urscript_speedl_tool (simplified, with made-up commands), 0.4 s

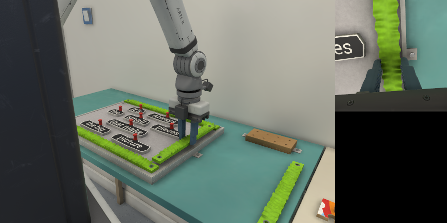R 58 337 648, 0 100 0, 77 0 -64, 29. Base. Camera 1183, 0 36 93, 100 0 0

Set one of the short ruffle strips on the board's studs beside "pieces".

speedl(in_tool([0.001, 0.001, 0.024, 0.00, 0.00, 0.00]), a=5)
rq_move(199)
set_base([0.000, 0.000, 0.000])
